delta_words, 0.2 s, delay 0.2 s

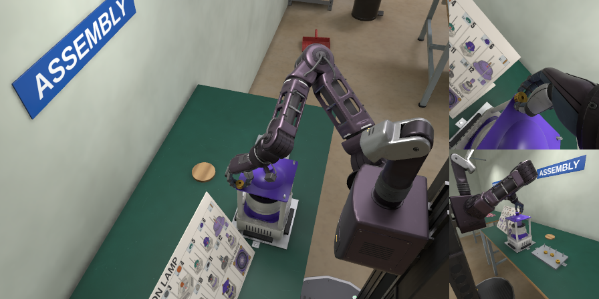R 14 869 647, 0 100 0, -98 0 20, 18, tips 13 24 104, 21 54 105, 5 55 105, -8 34 48, -18 34 44. Base. Camera 1124, -3 74 67, 100 3 0

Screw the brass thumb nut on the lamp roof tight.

R left 1 up 1 away 2 cw 52 close 15t501513496i499494498m500494497r499501499l500501499 B500500500
